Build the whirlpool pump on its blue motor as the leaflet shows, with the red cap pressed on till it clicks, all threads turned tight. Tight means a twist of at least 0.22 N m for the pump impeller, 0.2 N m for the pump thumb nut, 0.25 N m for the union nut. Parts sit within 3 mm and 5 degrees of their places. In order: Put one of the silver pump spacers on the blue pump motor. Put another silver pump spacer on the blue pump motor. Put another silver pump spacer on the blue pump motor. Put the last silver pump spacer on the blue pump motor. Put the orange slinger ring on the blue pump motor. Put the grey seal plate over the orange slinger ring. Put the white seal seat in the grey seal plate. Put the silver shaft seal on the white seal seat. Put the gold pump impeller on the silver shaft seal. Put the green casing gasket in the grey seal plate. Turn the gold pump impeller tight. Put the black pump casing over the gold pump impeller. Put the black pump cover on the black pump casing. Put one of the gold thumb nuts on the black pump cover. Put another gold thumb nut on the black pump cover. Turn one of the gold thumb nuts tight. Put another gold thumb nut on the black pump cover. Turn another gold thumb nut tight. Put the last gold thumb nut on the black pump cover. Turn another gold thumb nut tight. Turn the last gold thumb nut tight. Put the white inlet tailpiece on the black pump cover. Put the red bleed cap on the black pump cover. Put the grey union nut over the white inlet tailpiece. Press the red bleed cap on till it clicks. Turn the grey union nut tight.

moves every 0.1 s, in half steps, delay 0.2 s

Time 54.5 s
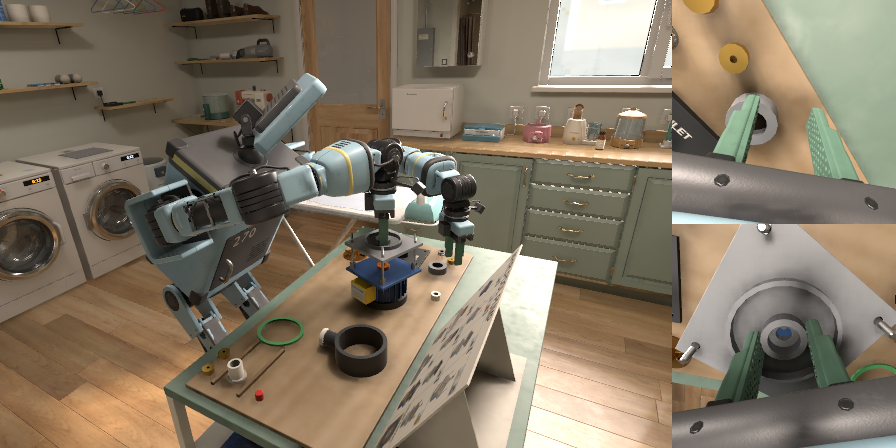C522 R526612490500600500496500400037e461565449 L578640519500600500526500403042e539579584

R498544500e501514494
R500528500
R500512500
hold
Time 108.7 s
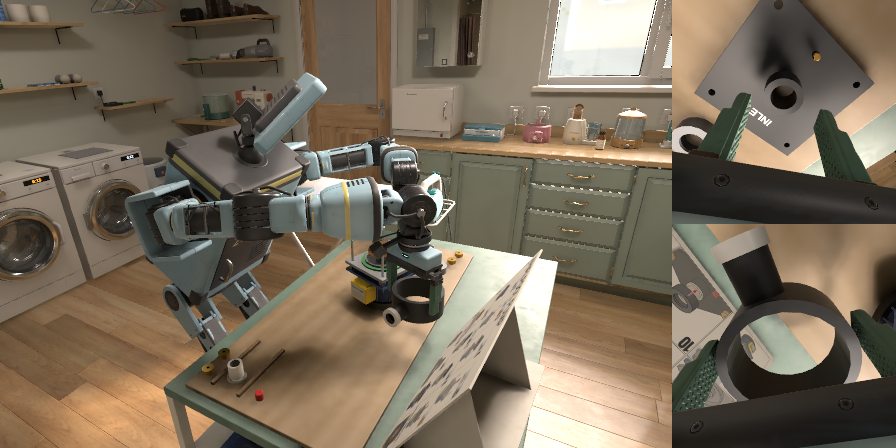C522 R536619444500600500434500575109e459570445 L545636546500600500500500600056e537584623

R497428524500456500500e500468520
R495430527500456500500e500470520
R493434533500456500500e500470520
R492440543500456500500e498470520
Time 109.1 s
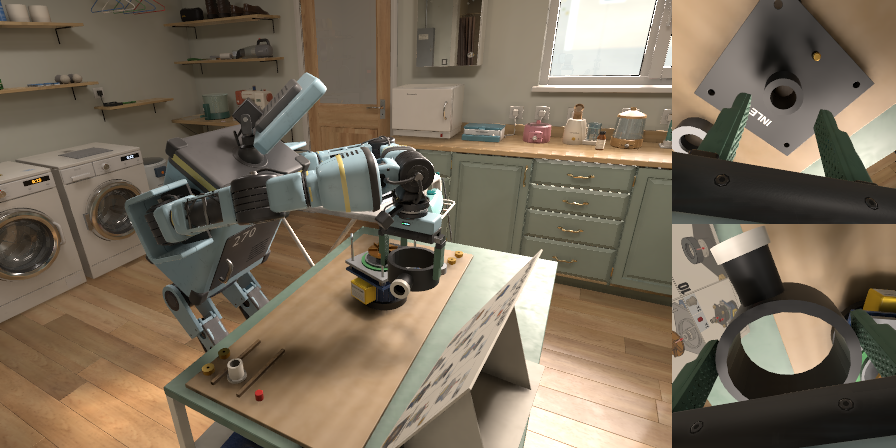C522 R535603449500600500413500549109e459562449 L545636546500600500500500600056e537584623

R490450553500456500500e496472517
R489462564500456500500e495478513
R487474570500456500500e495482509
R485486572500456500500e497486506
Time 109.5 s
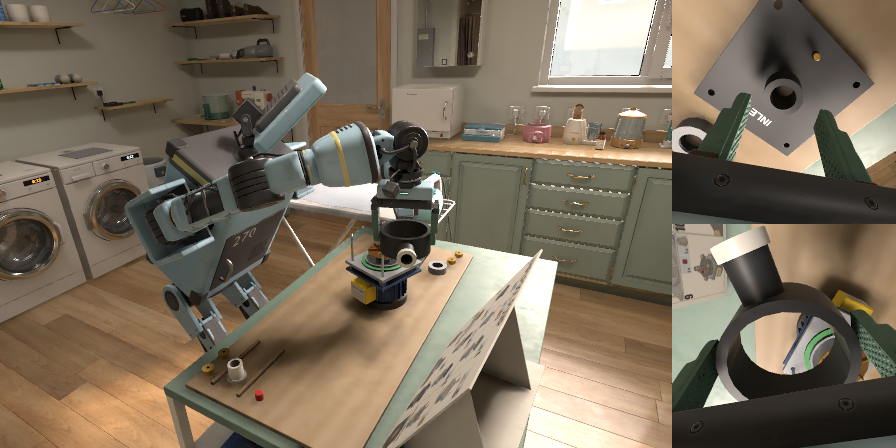C522 R533592460500600500401500516109e459556453 L545636546500600500500500600056e537584623

R485494572502456500500e501490506
R487504572502456502500e501494510
R487512570500456500500
R490532557500456500500
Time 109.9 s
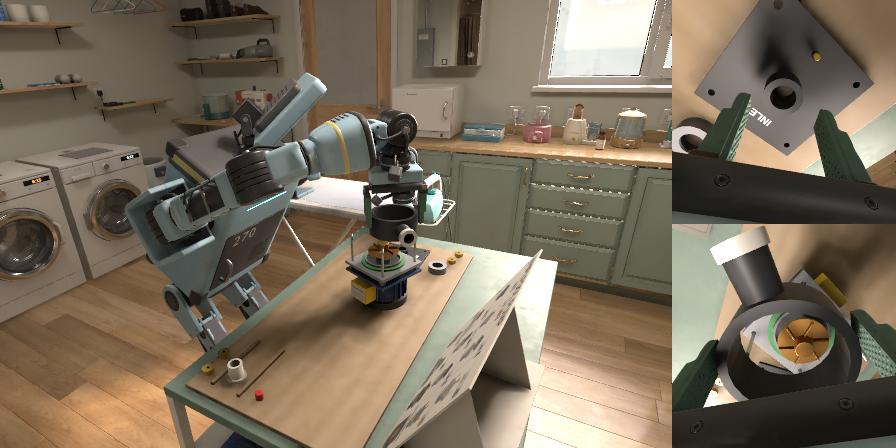C522 R530591476500600500402500482109e458554454 L545636546500600500500500600056e537584623

R492552543500458500500
R494564523502468500500
R497566506502480500500
R500558500e505522487
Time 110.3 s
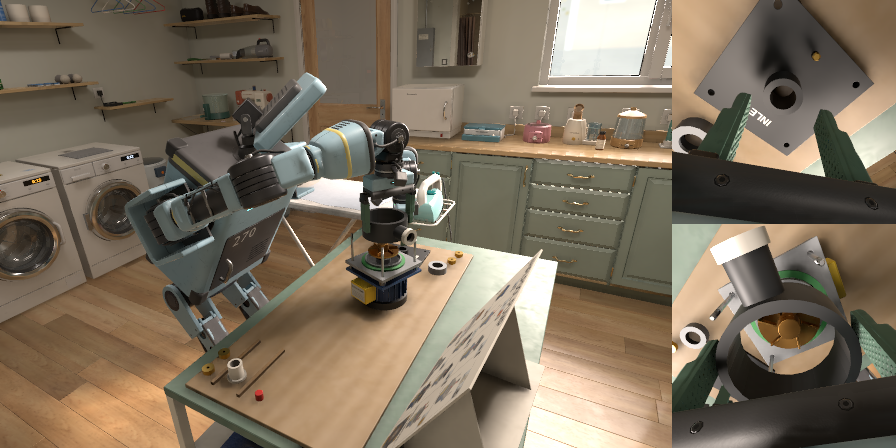C522 R528601486500600500412500453109e460558452 L545636546500600500500500600056e537584623

R500546500500498500500
R500524500
hold
R500498500
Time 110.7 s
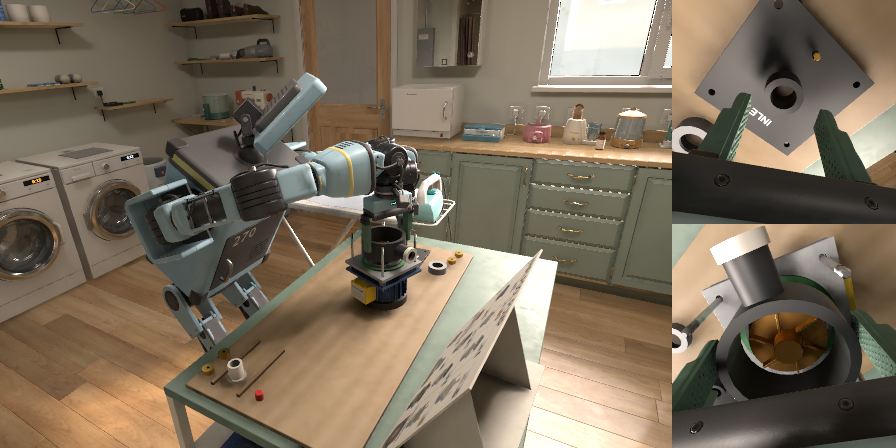C522 R528611486500600500414500449109e460562450 L545636546500600500500500600056e537584623

hold
R500500500 L500502500
R500508500 L500518500
R498516498 L500534498
R498518498 L500538500
R500516500 L498536500
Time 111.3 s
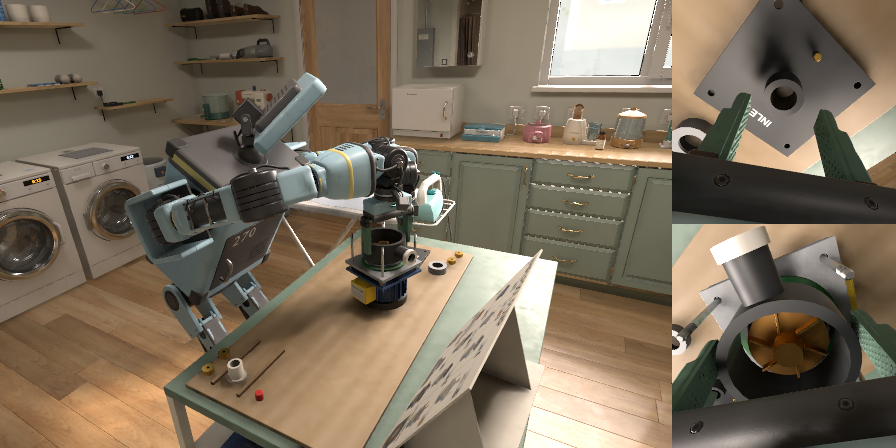C522 R528613486501600500414500450109e460563449 L545639546500600500500500600056e537586623

R500510500 L498530500
L500526500
L500514500
L500504500
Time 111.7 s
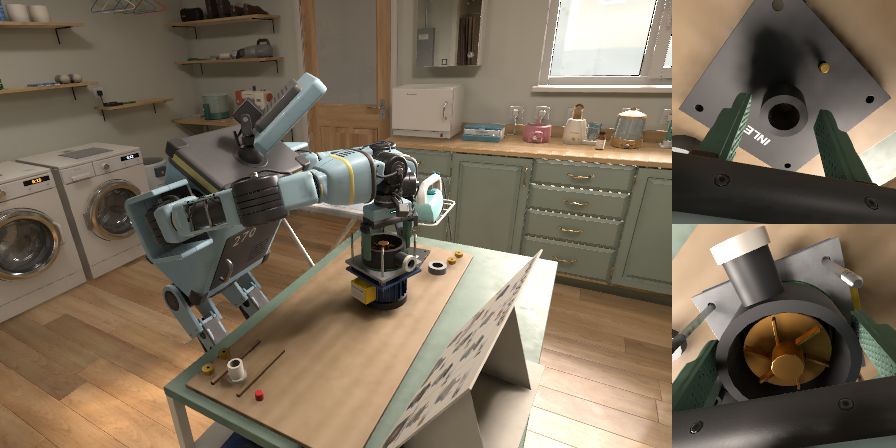C522 R528616486500600500414500450109e460565449 L545646546500600500500500600056e538589623

hold
L500500500500500500471
hold
hold
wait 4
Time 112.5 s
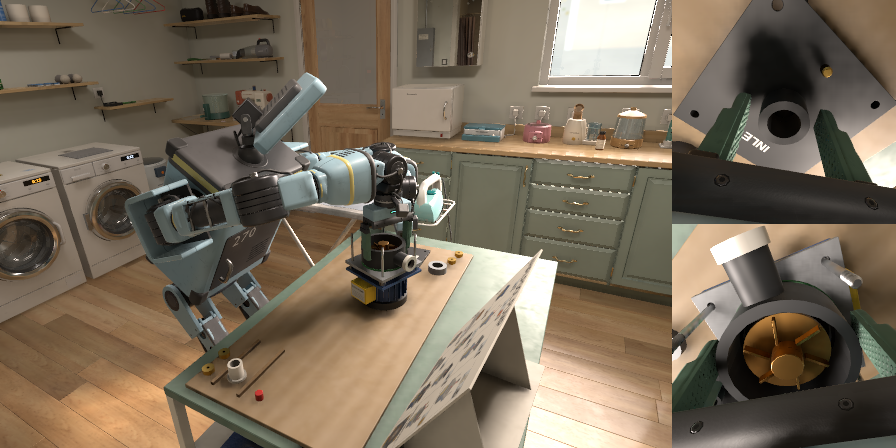C522 R528616486500600500414500450109e460565449 L545648546500600500500500600054e538589623

hold
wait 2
R500500500500500500510
hold
R502496498 L500488500
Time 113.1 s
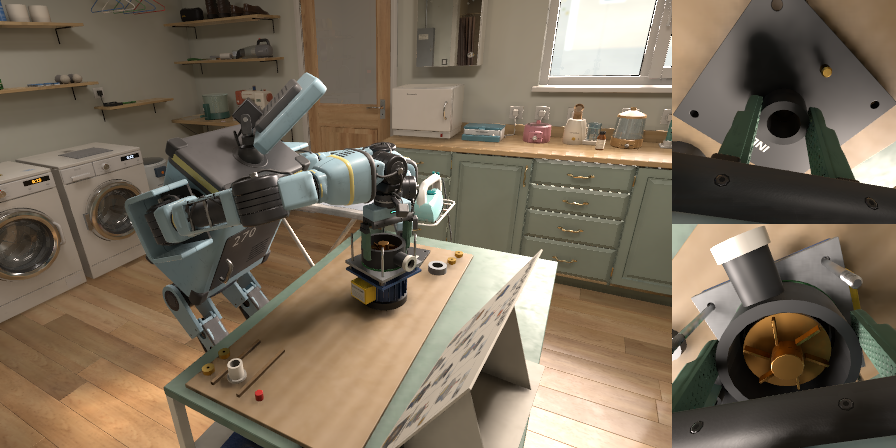C522 R528616486500600500414500450109e460564449 L545648546500600500500500600037e538589623

R505488493 L500464500500498500500
R503468492 L500432496500488500500e500470496
R497444494 L499404490500474500500e501452488
R481436490500504500494 L496386482500466500500e500448478
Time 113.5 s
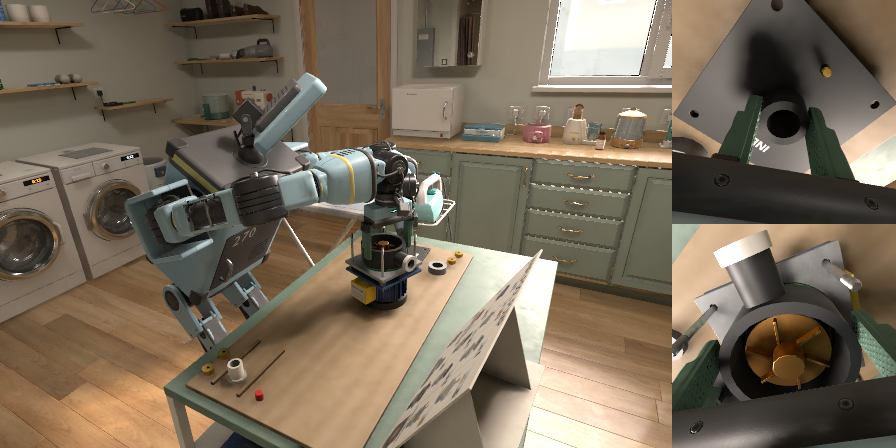C522 R528614485500600500414500450110e460563449 L545642546500600500498500600037e538586623

R457446478 L491382473500464500500e500448466
R432462465500506500494e444470448 L488384463500462500500e499442456
R409478453500508500500e426478429 L485388455500462500500e496440446
R396490447500508500493e413488423 L482392444500462498500e493438436
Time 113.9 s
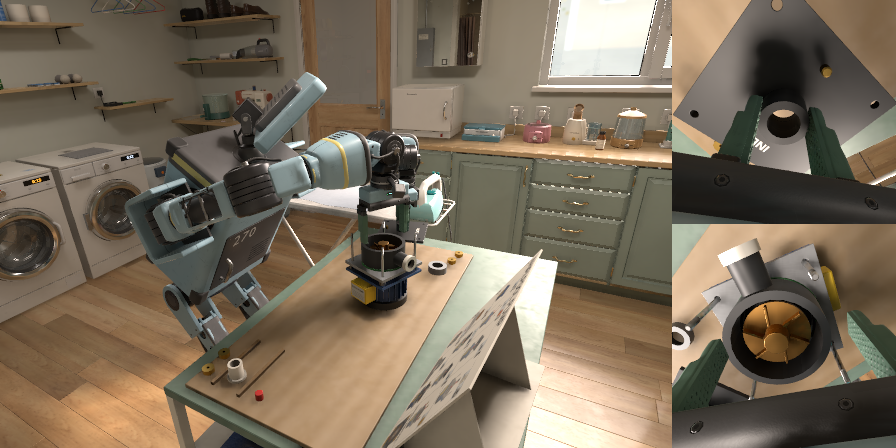C522 R522601482500600500412500452098e453557444 L544618542500600500472500596037e537574616

R394508447500506502500e409502423 L477402434500462498500e488440423
R396526449500506502493e410512429 L471420419500462500500e485446411
R398542448500508502500e409524433 L467446401500462500500e479456400
R402552450500508502493e409532441 L464470389500464498500e475466392
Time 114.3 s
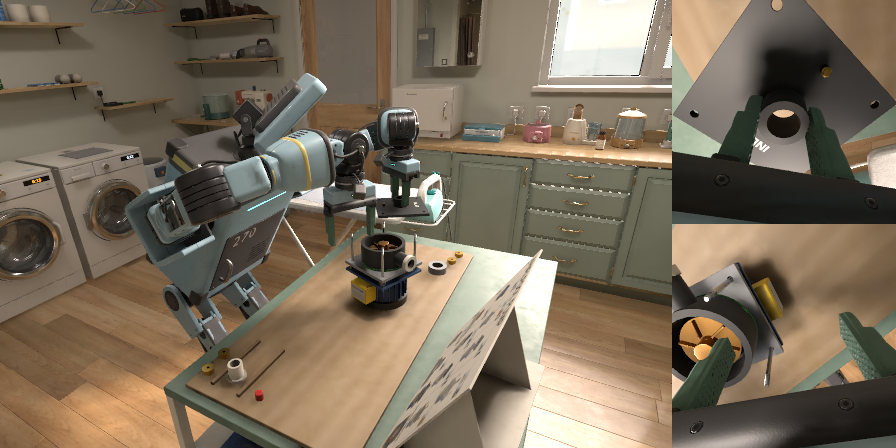C522 R500601470501600500410501457085e433556427 L540595528500600500445500584037e535561599

R404558452500508502500e408536447 L462488385500464498500e468478391
R405558454500508500493e403540456 L462498385498462500500e462486391
R407558454500506500500e400544462 L464502387498462500500e454492390
R407558454500506502493e396548471 L467506397500466498500e449494401
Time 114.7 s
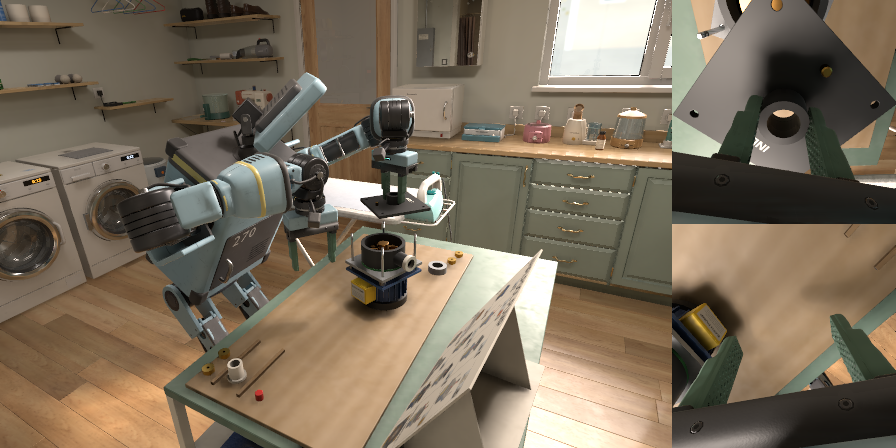C522 R478613459500600500407500462071e412564414 L532589504500600501424500565037e528556575

R405558454500508502500e389552477 L473514416500472498500
R405556454500508500493e386556490 L482524444498478498500
R407556454500508500500e386558502 L491536473498484500500
R409556455500506502493 L499532492500490500500
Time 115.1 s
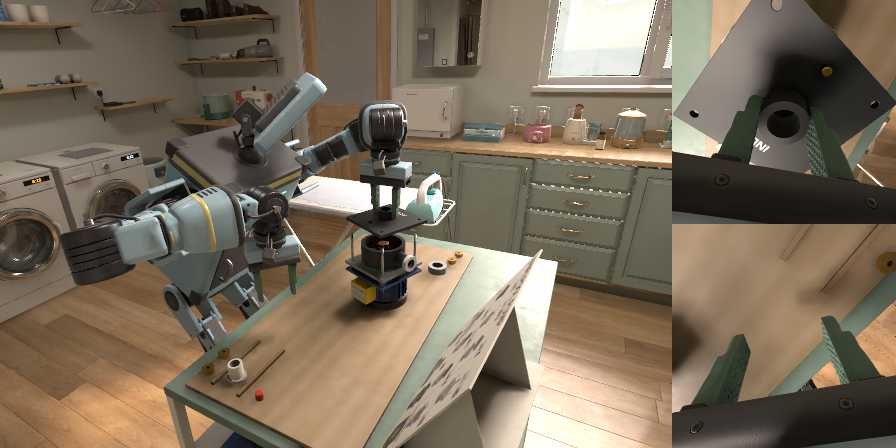C522 R457626448501600500405501468057e387576409 L525592483500600501410500544037e519556557

R413554459500506502500
R426544466500506500493 L500502500
R447532473500504500500
R470518483
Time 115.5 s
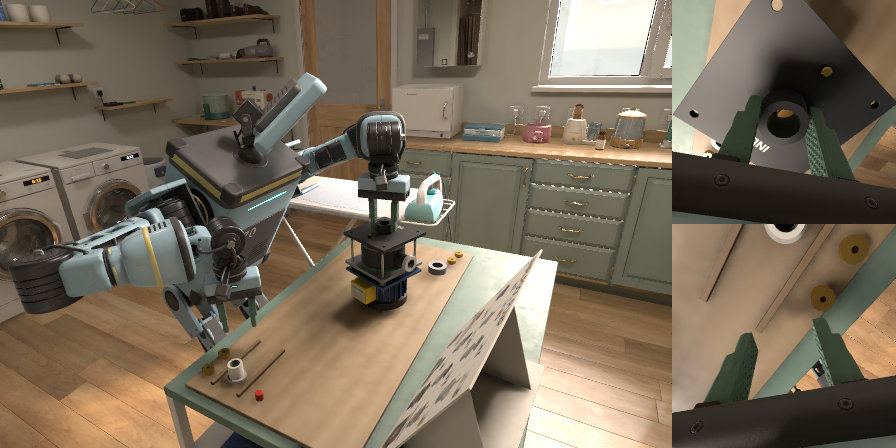C522 R438638439500600500404500473043e363588413 L525597481500600500408500538037e520558556

R489508493
hold
L500498502
hold
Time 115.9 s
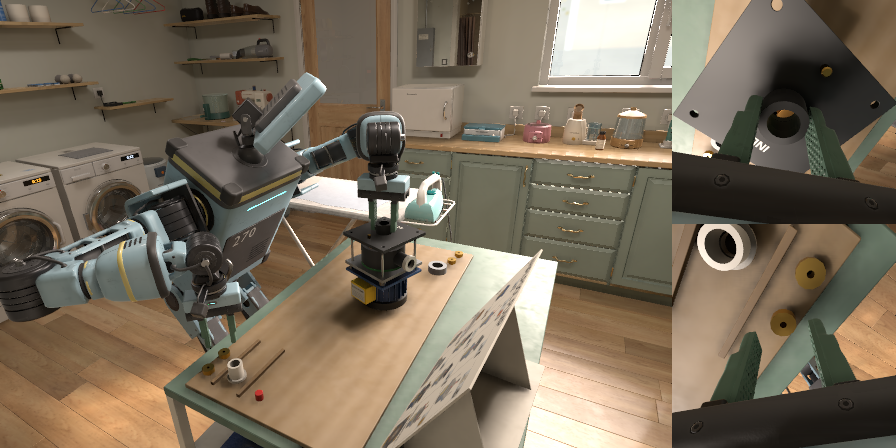C522 R432641436500600500404500474042e358591416 L525597481500600500408500539037e520558556

R500510502 L499498510
R500528504498502500500 L501498528
R500538504 L502500542498502502500
R500536504500500500500 L503504544
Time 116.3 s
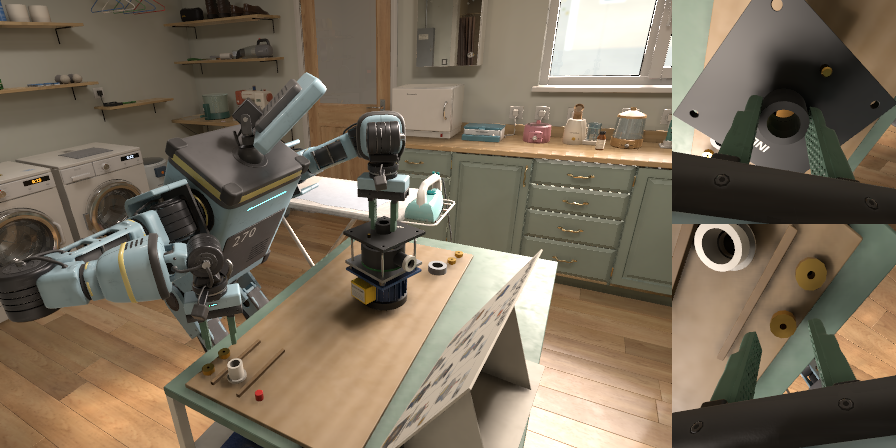C522 R432644436500600500403500474042e358591415 L525597484500600500408500539037e522558559

R500526502500500500469 L501508532
R500512500 L499512514
L500516504
L500516500
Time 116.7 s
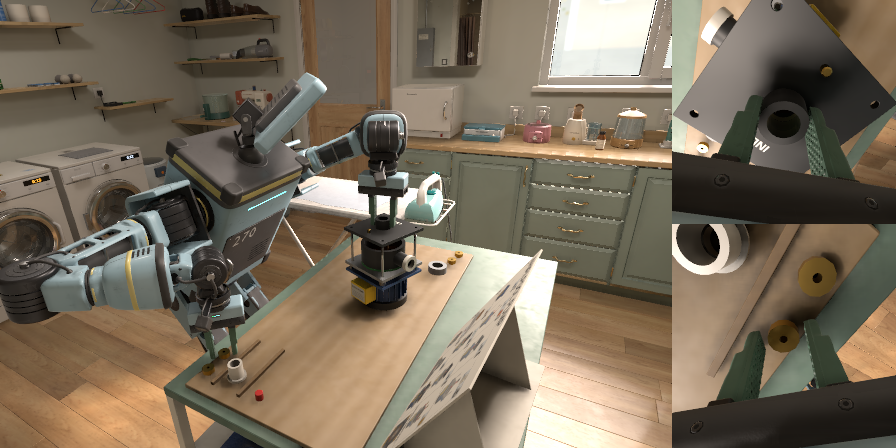C522 R432650436500600500403500474025e358592415 L525599491499600499408500539037e527558566

L500514500
L500518500
L500520500
L500520500
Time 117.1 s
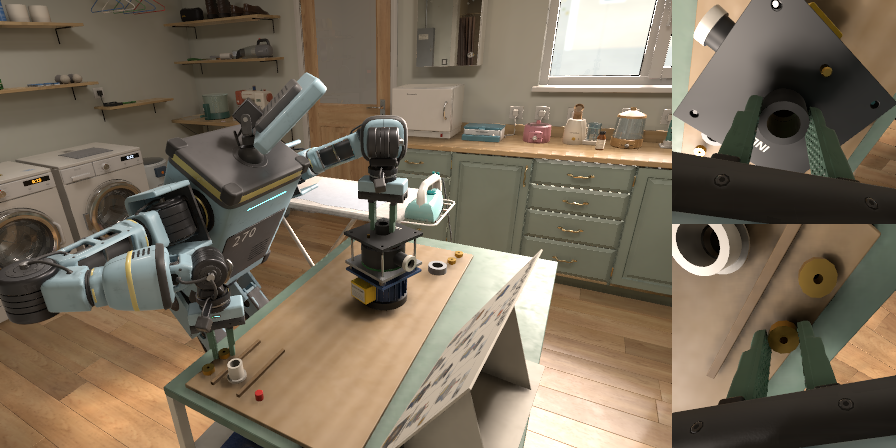C522 R432650436500600499403500474025e358592415 L525603491499600500408499539037e528560567

R500500500 L500514500
L500506500
hold
hold
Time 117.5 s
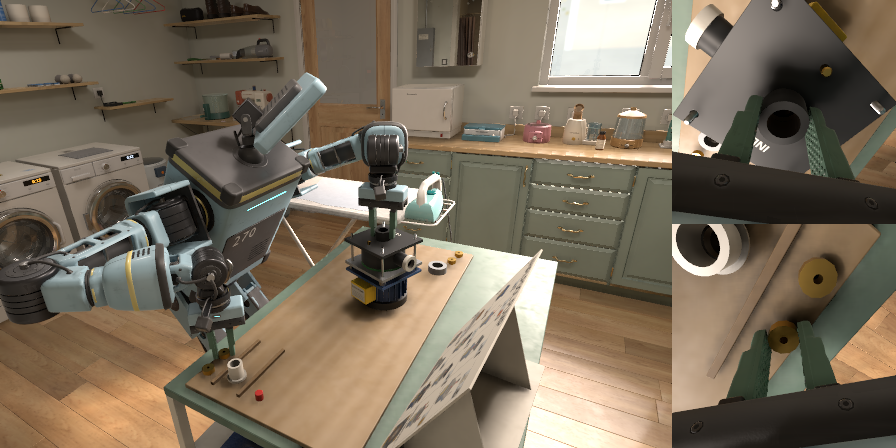C522 R432650436500600499403500474025e358592415 L525606491499600500408499539037e528562567

L500500500500500500513
hold
hold
hold
R500488500500498500500 L500488500
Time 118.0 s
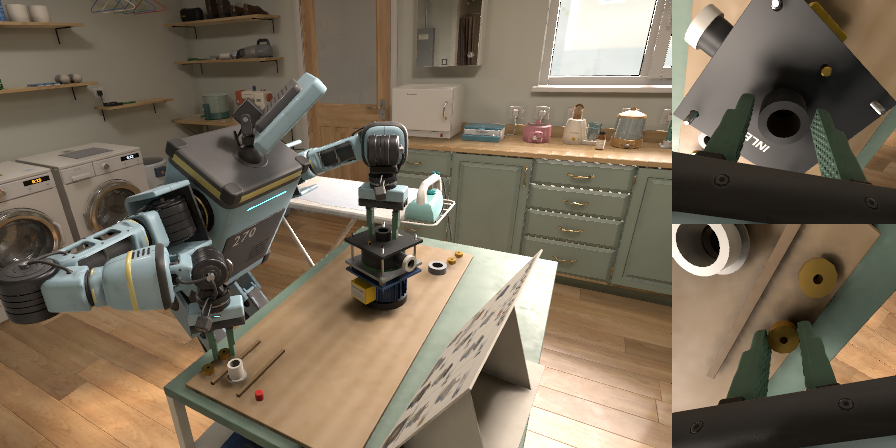C522 R432650436500600499403500474025e358592415 L525606491499600500408499539050e528562567

R500466500500496500500 L500468500500496500500e490478499
R511446507500486500500 L507452505500482500500
R526436519500472500500 L518446514500460498500
R548436535500460502500 L539462530500440500497
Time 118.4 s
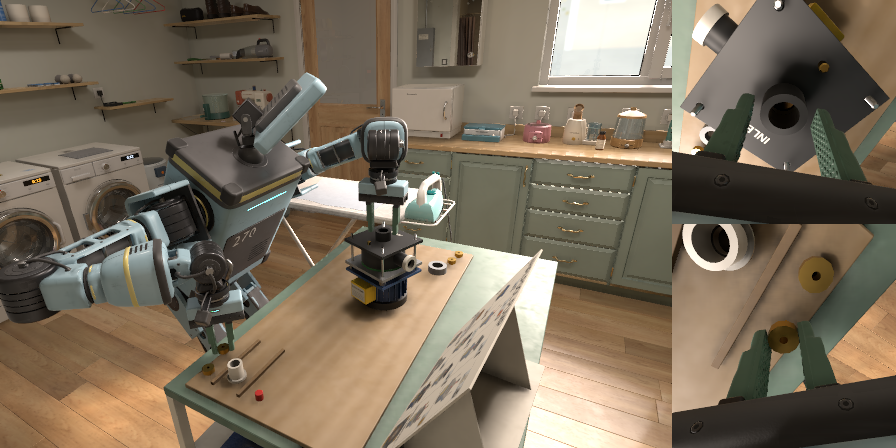C522 R433643437500600499405500469025e359590415 L525600491499600500406499534050e527558567

R570440549500450502500e602442471 L563488546500424500500e513488543
R583444560502446500500e616432478 L576514554500416500500e520498552
R585446563502446500500 L574534555500414500500e522506552
R583446564502446500500 L570550551500412500500
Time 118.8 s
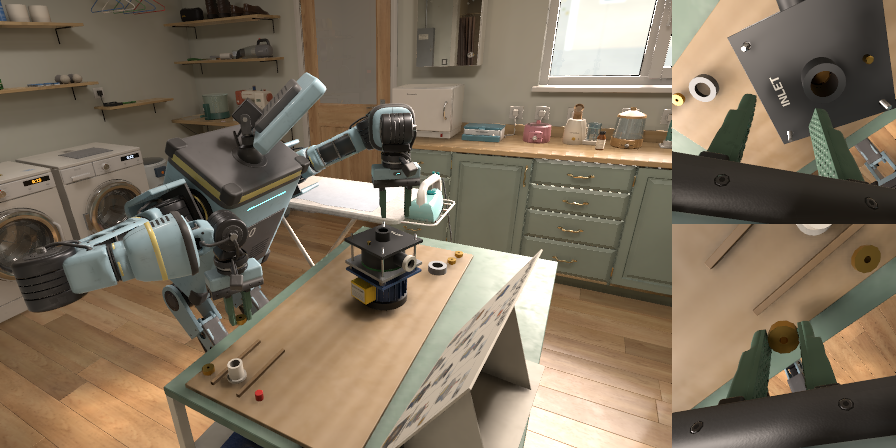C522 R447630447500600499422499438025e380579410 L538596500500600499402499480047e529556575

R583446564500446500500 L566558549500412500500
R585446563500446500500e615448524 L563564548500412500500
R585446563500446500500e608452533 L563566546502410498500e514520539
R585444561502446498500e601460540 L561566544502410498497e512520533
